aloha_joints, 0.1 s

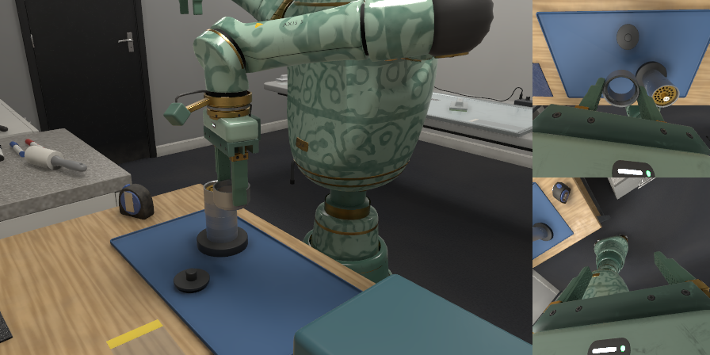R joints 136 49 -92 112 -103 134 -161, 353 -212 415, -1 0 -100, 0 -100 0, 110. L joints 108 60 -109 107 123 -97 76, 454 313 156, 0 1 -100, 0 -100 -1, 57. Torso joints 360. Base. Camera 670 907 426, -39 -84 -37, -91 42 0
[1.893, 1.039, -1.902, 1.875, 2.141, -1.692, 1.331, 0.51, 2.382, 0.847, -1.598, 1.952, -1.797, 2.344, -2.817, 1.00, 0.360, 0.000, 0.000, 0.000]

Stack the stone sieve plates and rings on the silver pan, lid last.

[1.911, 0.930, -1.897, 1.924, 2.167, -1.681, 1.475, 0.42, 2.382, 0.847, -1.598, 1.952, -1.797, 2.343, -2.817, 1.00, 0.361, 0.000, 0.000, 0.000]
